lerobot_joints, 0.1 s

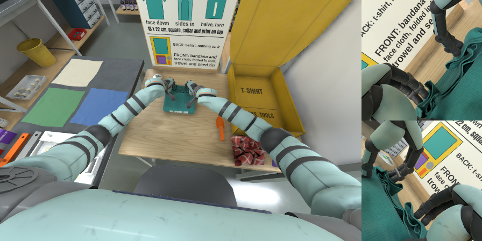R joints 50 19 -53 77 17 -44 59, 598 27 825, 35 19 -92, 81 43 40, 31, tips 13 18 105, 17 61 106, 3 61 105. L joints 38 26 -33 87 29 -63 52, 602 124 822, 24 -5 -97, -95 19 -25, 30, tips 13 -18 104, 17 -61 105, 3 -61 105. Torso joints 258. Base. Head 7 55. Camera 120 9 1366, 47 7 -88, 12 -99 -1
{"right_j1.pos": 49.7, "right_j2.pos": 19.3, "right_j3.pos": -53.0, "right_j4.pos": 76.6, "right_j5.pos": 17.1, "right_j6.pos": -43.7, "right_j7.pos": 58.9, "right_grip.pos": 38, "right_thumb_x.pos": 12.7, "right_thumb_y.pos": 17.8, "right_thumb_z.pos": 104.6, "right_index_x.pos": 17.5, "right_index_y.pos": 61.1, "right_index_z.pos": 105.6, "right_middle_x.pos": 3.4, "right_middle_y.pos": 60.8, "right_middle_z.pos": 105.3, "left_j1.pos": 37.8, "left_j2.pos": 25.6, "left_j3.pos": -33.2, "left_j4.pos": 86.8, "left_j5.pos": 28.6, "left_j6.pos": -62.8, "left_j7.pos": 52.1, "left_grip.pos": 38, "left_thumb_x.pos": 12.7, "left_thumb_y.pos": -17.9, "left_thumb_z.pos": 104.5, "left_index_x.pos": 17.5, "left_index_y.pos": -60.8, "left_index_z.pos": 105.1, "left_middle_x.pos": 3.3, "left_middle_y.pos": -60.6, "left_middle_z.pos": 105.2, "t1.pos": 257.8, "forward.pos": 0.0, "left.pos": 0.0, "turn_left.pos": 0.0, "pan.pos": 6.7, "tilt.pos": 55.4}

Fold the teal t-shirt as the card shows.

{"right_j1.pos": 48.9, "right_j2.pos": 18.5, "right_j3.pos": -51.9, "right_j4.pos": 74.7, "right_j5.pos": 11.7, "right_j6.pos": -39.2, "right_j7.pos": 59.3, "right_grip.pos": 38, "right_thumb_x.pos": 12.6, "right_thumb_y.pos": 17.0, "right_thumb_z.pos": 104.3, "right_index_x.pos": 17.4, "right_index_y.pos": 61.2, "right_index_z.pos": 105.6, "right_middle_x.pos": 3.6, "right_middle_y.pos": 60.2, "right_middle_z.pos": 105.4, "left_j1.pos": 37.6, "left_j2.pos": 25.4, "left_j3.pos": -33.2, "left_j4.pos": 85.6, "left_j5.pos": 24.7, "left_j6.pos": -58.3, "left_j7.pos": 51.9, "left_grip.pos": 38, "left_thumb_x.pos": 12.5, "left_thumb_y.pos": -17.4, "left_thumb_z.pos": 104.5, "left_index_x.pos": 17.4, "left_index_y.pos": -60.8, "left_index_z.pos": 105.0, "left_middle_x.pos": 3.5, "left_middle_y.pos": -60.0, "left_middle_z.pos": 105.2, "t1.pos": 257.8, "forward.pos": 0.0, "left.pos": 0.0, "turn_left.pos": 0.0, "pan.pos": 6.7, "tilt.pos": 55.4}
